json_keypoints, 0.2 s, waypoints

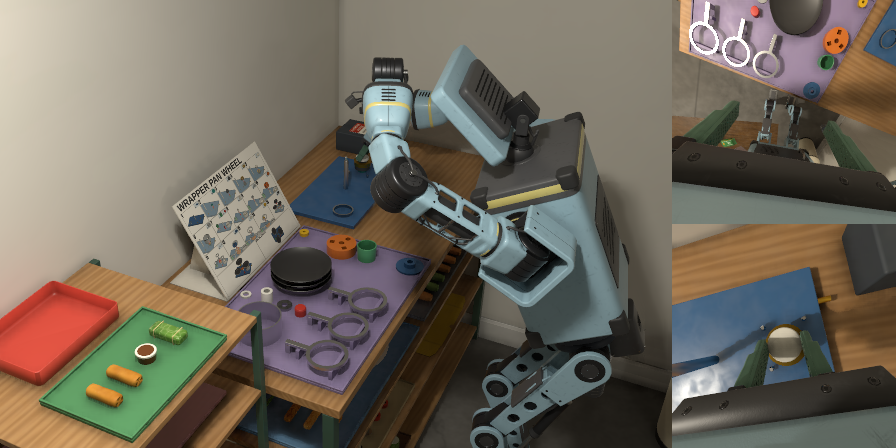R 649 -574 901, 47 -8 -88, -17 -99 0, 42. L 425 76 1266, 0 0 -100, 0 -100 0, 110. Base. Camera 25 1818 2193, 24 -81 -54, -96 -29 0
{"right": {"points": [592.6, -564.6, 1006.6, 653.8, -543.4, 901.0, 643.6, -604.2, 900.8]}, "left": {"points": [424.7, 76.4, 1386.3, 425.3, 11.2, 1266.4, 425.2, 141.2, 1266.1]}, "base": [0.0, 0.0, 0.000]}

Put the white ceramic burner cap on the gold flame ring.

{"right": {"points": [592.6, -564.5, 998.2, 653.1, -548.2, 892.6, 644.4, -599.3, 892.4]}, "left": {"points": [424.8, 76.4, 1386.0, 424.9, 11.4, 1266.0, 424.9, 141.4, 1266.0]}}
